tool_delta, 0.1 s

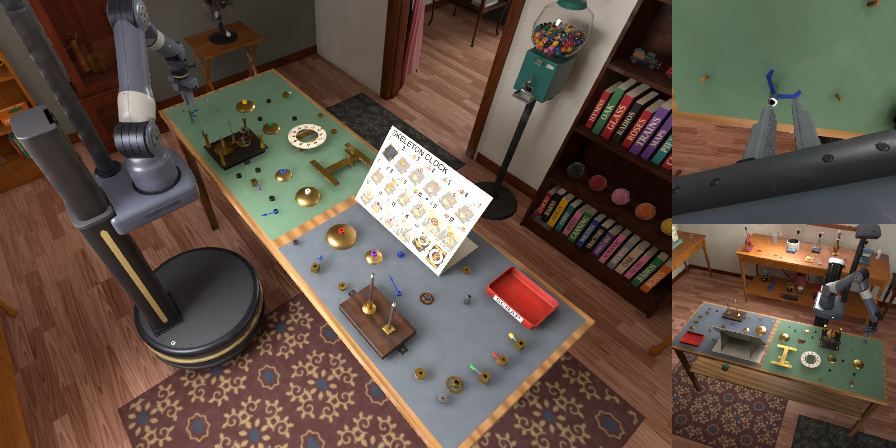R -629 994 1513, 0 100 -1, 89 -1 -46, 20. Base. Camera 1099, 0 77 64, 100 1 0

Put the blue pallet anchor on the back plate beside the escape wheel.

R501485503500501499500 B500500500
